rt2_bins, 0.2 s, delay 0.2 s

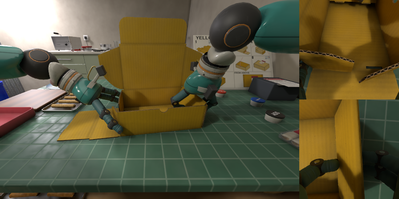R 517 -126 27, 40 7 -92, 14 -99 -2, 28, tips 0 -23 128, 12 22 129, -12 22 129. L 504 82 28, 10 -78 -62, -99 -13 0, 126, tips 0 92 135, 12 -80 143, -12 -74 147. Base. Head 0 26. Camera 194 0 218, 90 0 -43, 0 -100 0

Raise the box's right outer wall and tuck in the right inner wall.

0 128 127 129 127 127 128 238 128 130 128 128 126 128 128 127 128 128 128 128 128 128 128 0 128 128 128 128 128 128 128 127 128 128 128 128 128 128
